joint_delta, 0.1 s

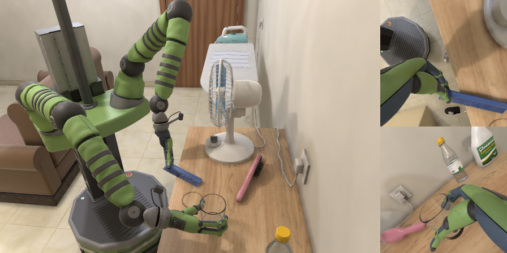R joints -12 79 -23 51 -79 -47 132, 866 62 944, -8 91 -41, 100 8 0, 84, tips 15 -9 144, 23 89 144, 6 90 144. L joints 7 38 19 132 76 -23 74, 558 96 907, 72 -44 -54, 46 -28 84, 2, tips 14 -31 147, 23 -46 143, 7 -49 144. Torso joints 522. Camera 1325 -322 1676, -68 47 -56, 60 80 -6

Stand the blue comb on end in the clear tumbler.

R500500499499499500502485t501509502i499488499m500496500 L495490499501525503480498t502483499i498509496m499508497
